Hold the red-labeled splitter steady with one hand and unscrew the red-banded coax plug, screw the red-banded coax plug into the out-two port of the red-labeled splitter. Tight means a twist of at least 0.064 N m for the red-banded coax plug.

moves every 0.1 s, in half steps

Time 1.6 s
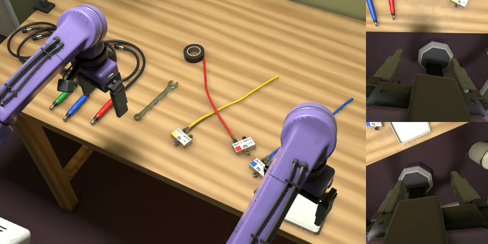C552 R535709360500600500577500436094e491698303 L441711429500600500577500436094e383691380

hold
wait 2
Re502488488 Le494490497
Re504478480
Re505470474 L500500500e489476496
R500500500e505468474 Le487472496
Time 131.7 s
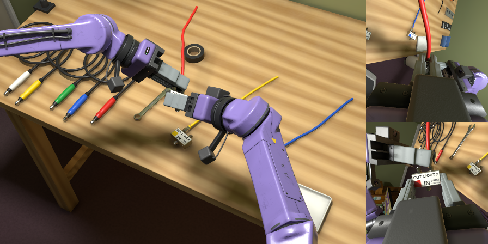C552 R482704420433542561566571524054e524679303 L486703431581556481548419466011e361668420

L499498504496528430500
L499498504498528431500
L499498506498528431500
L499498504499526429500e517638507
L502498502497526428500
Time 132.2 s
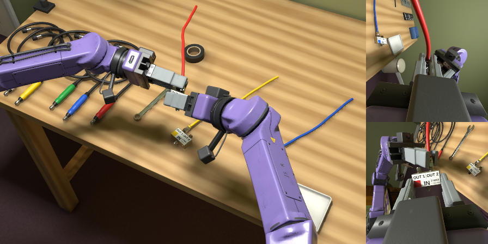C552 R482704421433543561567571523054e524678303 L486703431591514462499407463011e357697426

L502498502497526428500
L500498500496524430500
L498498500497520440500
L498498498496516453500
L498498498498510469500
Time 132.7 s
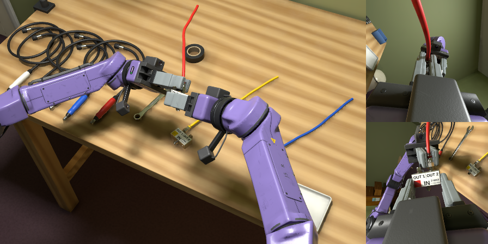C552 R482704421434542562567571523054e524678303 L486702430579470446449419471011e369717423

L498498498500504488510
L498498502501494514506
L499496506503484541500
L498498510504472570500
L496498513506464591500e416380515
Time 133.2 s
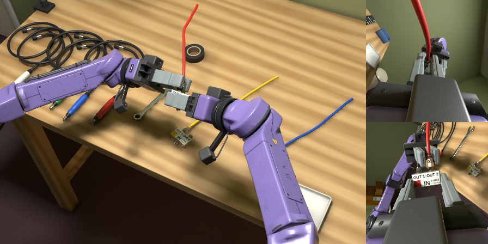C552 R482704420433541562566571524054e525679303 L487701431583479449459414469017e364712424

L495500515506460599500
L497500514506458599500
L498502510507458597500
L499502508508456603500
L497500508508454611500
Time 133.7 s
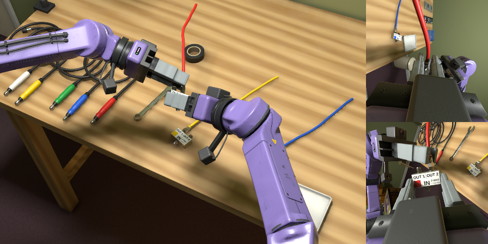C552 R482704420433541562566571524054e525679303 L487702432585545474535414464017e359677423

L497500508509450619500
L496498501510448622500e674368395
L497500493511454610500
L497504485510462591500
L497506485506474566500
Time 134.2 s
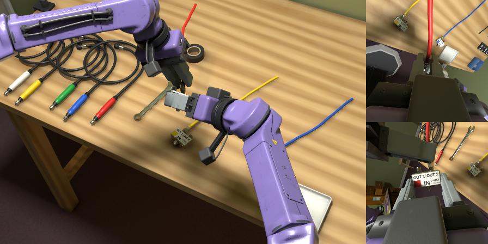C552 R482704420433541562566571524054e524679303 L486703432529596500594471484017e390652405

L494506487504484543500
L496506491502492523500
L497504495500498510500
hold
hold
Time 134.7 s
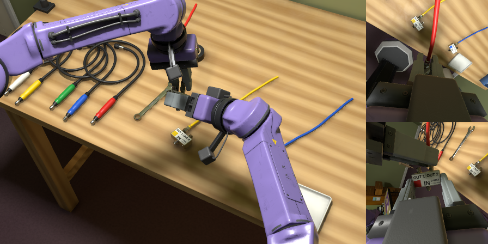C552 R482704420433541562566571524054e524679303 L485704431510599503599490491017e401653399

hold
hold
hold
hold
L500500500500500500491
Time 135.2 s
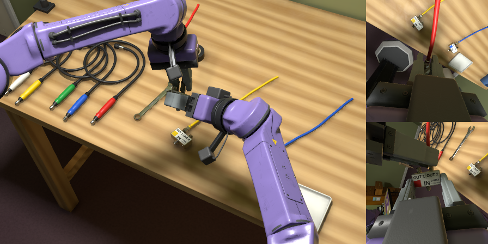C552 R482704420433541562566571524054e525679302 L485704431510599503599491491017e401653399

L500500500499500496500
L498502498499506484500
L496502497498512469500
L496500497496520453500
L496500497497524440496e378502557
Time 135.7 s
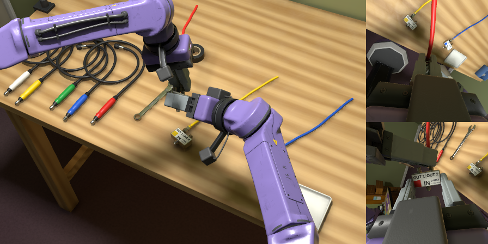C552 R482704420432541561566571525054e524679303 L485704431525597501596476485011e392651403

L498498498496528432504
L500500498496528430500
L502500500496530430500
L502500500496530430500
L502498500496530430500
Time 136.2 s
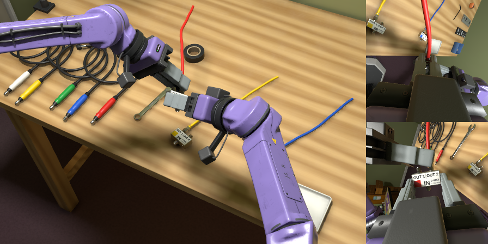C552 R482704420432542561566571524054e524679303 L486704431568572488567432470011e367661416

L502498500496528430500
L502498502496528430500
L500498502496528430500
L499498504498528431500
L501498504499526429500
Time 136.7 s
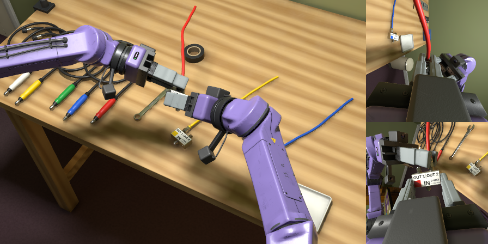C552 R482704420433542561566571523054e524679303 L486703430590529468516408463011e356687425

L501498504497526428500
L502498502497526428500
L502496500497526428500e553620487
L502496500496524430500
L500498500497520438500
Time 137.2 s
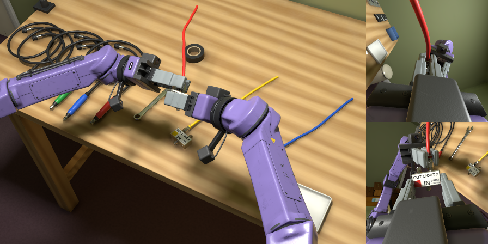C552 R482704421434542562567571523054e524678303 L487702430584481450461414468011e364713424

L498498498496516453500
L498498498498510469500
L498498498500504488510
L500498500501494514506
L499498504503484541500
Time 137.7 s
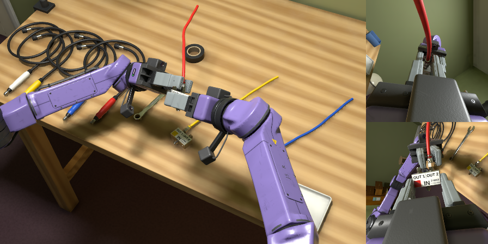C552 R482704420433541562566571524054e525679303 L487701430575465444443423472017e370720422

L498498510505472574500
L495500515507462597500e413362521
Re500500500 L493500517507456605500e435334511
L495502515506454603500e472324497
L498502512506456603500
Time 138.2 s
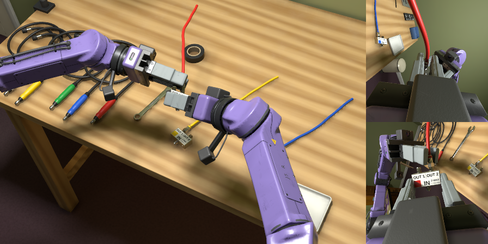C552 R482704420433541562566571524054e524679303 L487702431591515462500407463017e357693425

L498502510507454609500
L496500509509452616500
L495498505510448622500
L496498499511450618500
L496502489509456605500e678434404
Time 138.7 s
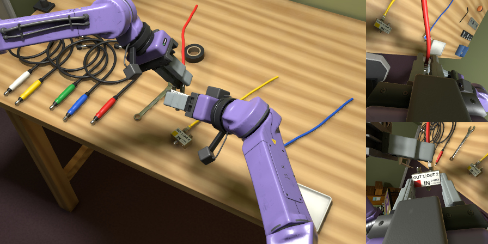C552 R482704420433541562566571524054e524679303 L486703433557581491577442473017e378656412

L497506485507466583500e654482422
L497508485506478558500e614506445
L496506491503488537500
L497504493
L497504495501498508500
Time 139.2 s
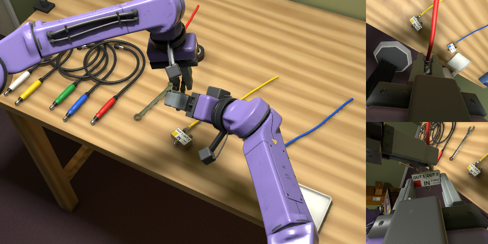C552 R482704420433541562566571524054e524679303 L485703431511599503599490491017e401655401

hold
L500500498
hold
hold
hold
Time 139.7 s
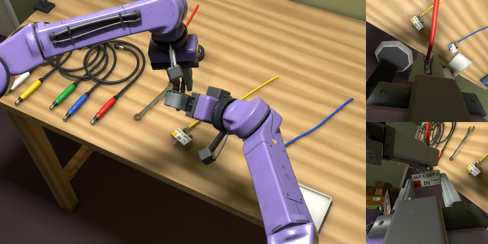C552 R482704420433541562566571524054e524679303 L485704431510599503599491491017e401655400

hold
L498500500500500500491
L496500499499502496500
L496502499499506484500
L496502497498512469500
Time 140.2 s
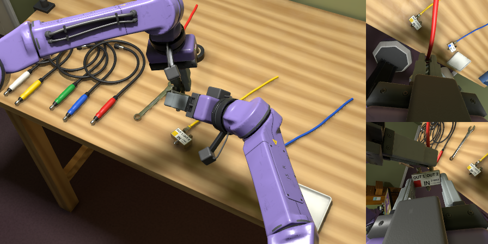C552 R482704420433541561566571525054e524679303 L485704431515599502598485489011e399654401

L496502497496518453496
L496500497497524440504
L498500498496528432500
L500500498496530430500e376552565
L500500500496530430500
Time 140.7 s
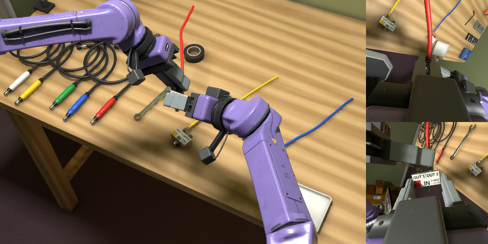C552 R482704420432542560566571525054e524679303 L485704431557582493578443474011e375656412

L502500500496530430500
L502500500496530430500
L502498500496528430500
L502498500498528431500
L502498502498528431500
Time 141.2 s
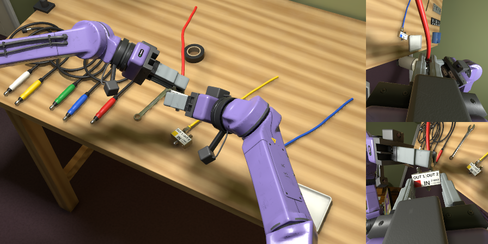C552 R482704420433542561566571524054e524679303 L486703430587543475532413464011e358678423

L501498504496528430500
L501498504496528430500
L501498504497526428500
L502496502497526428500
L502496500497526428500e553620485
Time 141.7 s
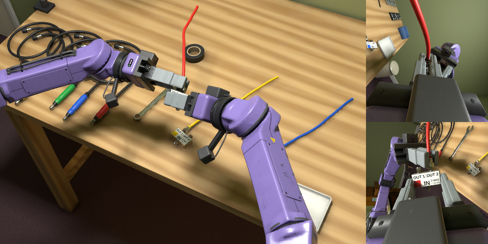C552 R482704421434543562567571523054e524678303 L487702430590499456482408465011e358705425

L502496500496524430500
L500498500497520438500
L498498498496514453500
L498498498498508469500
L498498498498504487510
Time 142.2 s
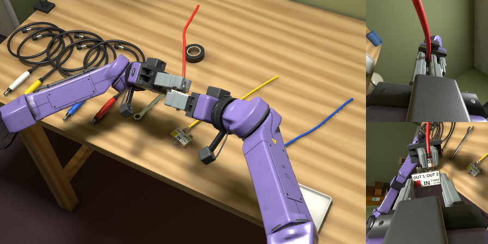C552 R482704420433542562566571524054e524679303 L486701430574463444442424472013e371722421

L500498502499494514506
L499498506503484541500
L498498510506472570500
L496500513506464591500
L495500515506460599500
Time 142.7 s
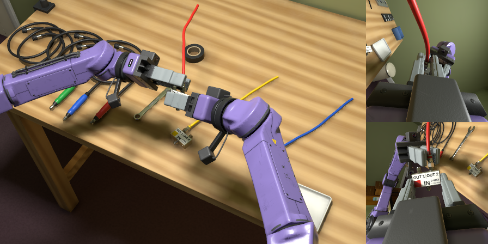C552 R482704420433541562566571524054e524679303 L487701431590499456481408464017e360709425

L496502513506458601500
L496504511506458601500e503316484
L498502510507454607500e545310465
L497500508508452613500
L497498506508448621500
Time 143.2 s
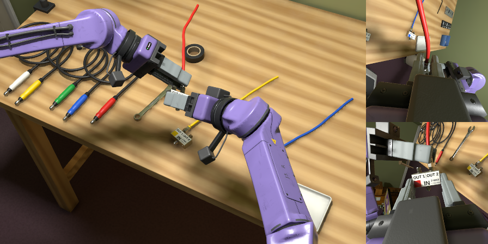C552 R482704420433541562566571524054e524679303 L487702432577560481552422466017e363671421

L496498499511448620500
L496500491511454608500
L497504485508464589500
L496506487505476564500
L496508489503486541500
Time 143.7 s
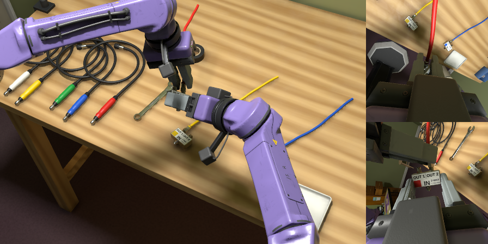C552 R482704420433541562566571524054e524679303 L485703432516599502598484489017e396653403

L497506491502494523500
hold
hold
L500500498500500500500
hold
